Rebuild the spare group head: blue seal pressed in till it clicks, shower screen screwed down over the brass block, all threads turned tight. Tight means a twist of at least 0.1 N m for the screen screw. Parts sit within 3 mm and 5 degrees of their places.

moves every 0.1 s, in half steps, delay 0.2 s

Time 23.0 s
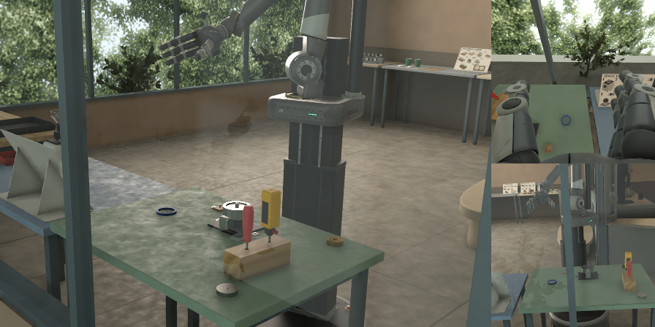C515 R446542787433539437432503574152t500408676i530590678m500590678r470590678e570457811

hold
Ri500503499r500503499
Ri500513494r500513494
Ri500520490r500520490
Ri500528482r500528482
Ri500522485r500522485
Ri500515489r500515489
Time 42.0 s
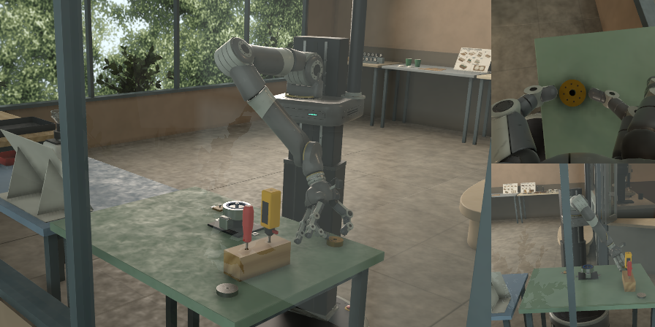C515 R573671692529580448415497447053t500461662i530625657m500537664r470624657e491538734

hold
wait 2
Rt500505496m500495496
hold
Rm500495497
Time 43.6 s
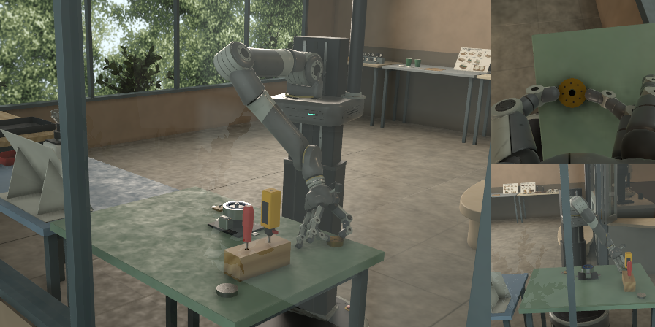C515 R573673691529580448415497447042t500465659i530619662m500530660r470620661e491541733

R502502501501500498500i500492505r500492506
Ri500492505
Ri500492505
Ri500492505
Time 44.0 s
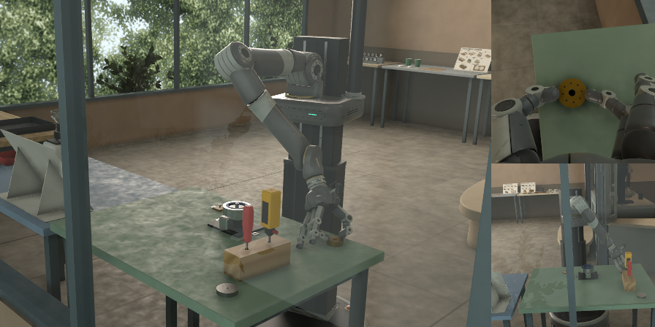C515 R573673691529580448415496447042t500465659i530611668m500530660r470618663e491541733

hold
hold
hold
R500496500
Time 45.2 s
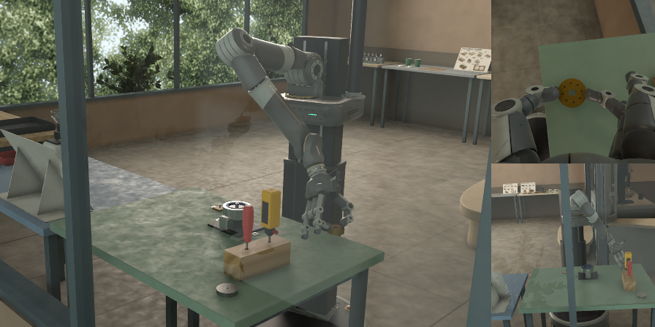C515 R573663692529580448415497447042t500465659i530599675m500530661r470604672e492531735

R500498500r500496502
hold
R494490501
R486478502r500497501
R465470504500502500500
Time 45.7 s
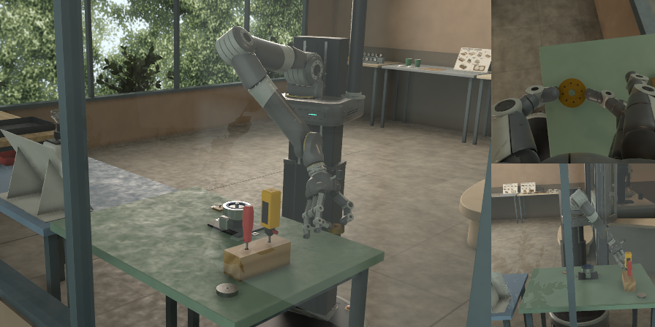C515 R573662692530580448415497447042t500465659i530599675m500530661r470598675e492529735

R434470508
R410476513500502500500
R399482514500504500500
R396484515500504500500
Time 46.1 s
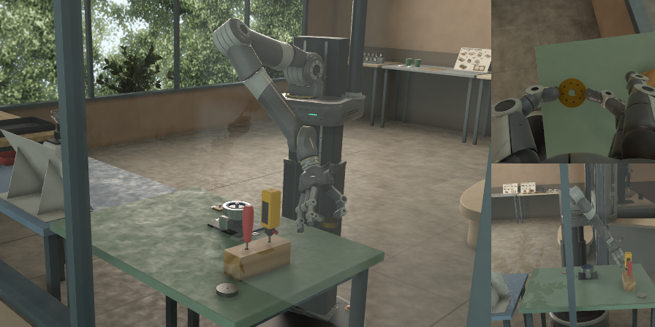C515 R565657692529580448415497448042t500465658i530599675m500530661r470595676e488522742

R397486517500504500500
R398486526500504500500
R400486533500504500500
R406486542500504500500
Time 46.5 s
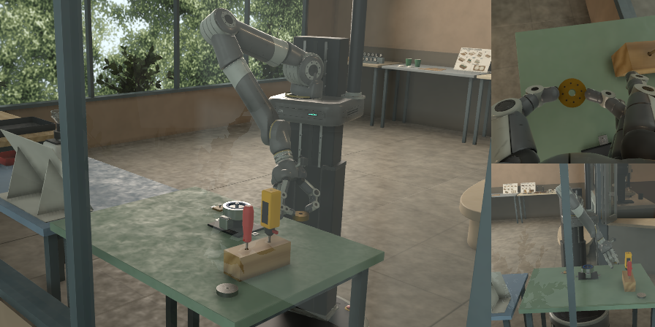C515 R543654696527580447413497450042t500465659i530599675m500530661r470595676e477516761

R410486550500504500500
R414484555500504500500
R417486560500504500500
R424488561
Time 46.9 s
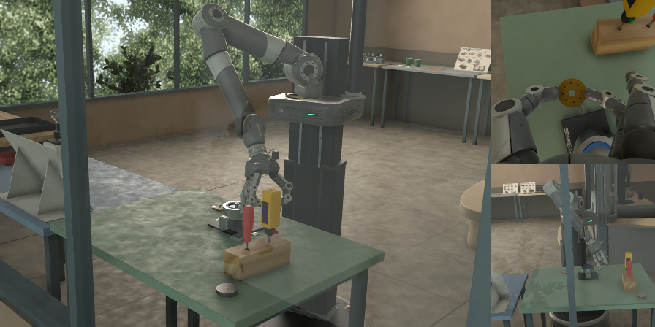C515 R521651705525581446412497453042t500465658i530599675m500530661r470595676e469512784

R432492557500504500500
R441496548
R450502540
R463510530500502500500
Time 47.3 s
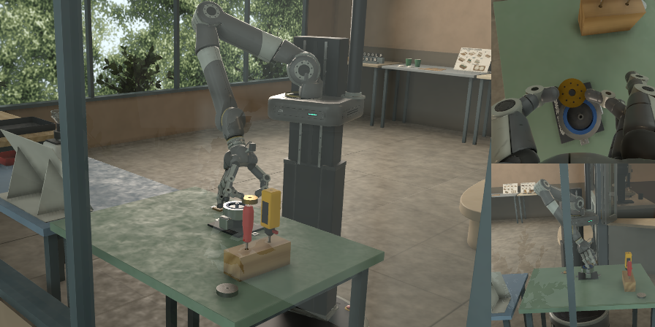C515 R506648716524581446411496455042t500465658i530599675m500530661r470595676e467511808

R480518517
R492518507
hold
R499500502
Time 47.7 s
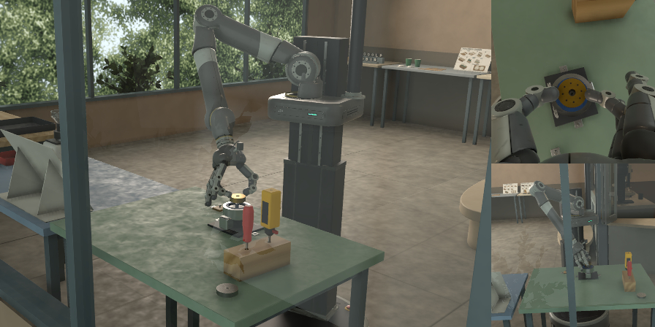C515 R496650725523580445410496456042t500465658i530599675m500530661r470595676e466515819

hold
hold
hold
R500500500
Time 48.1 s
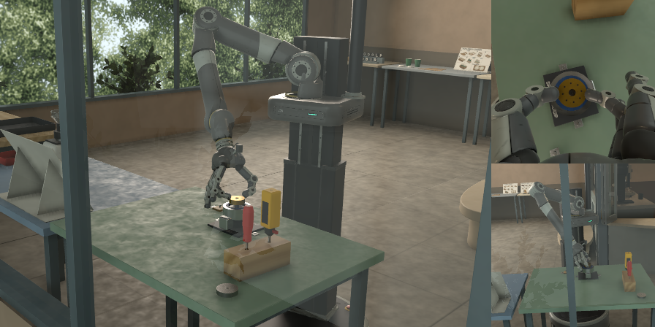C515 R495652725523580445410496456042t500465658i530599675m500530661r470595676e466516819

hold
R500500500
R500502500
hold
R500502500
R500504500
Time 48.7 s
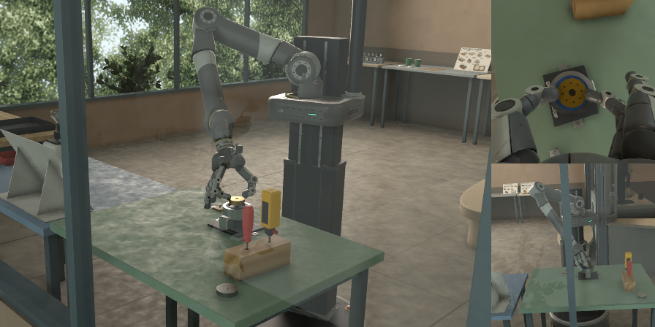C515 R495652725523580445410496456042t500465658i530599675m500530661r470595676e466516818

hold
R501504498
hold
hold
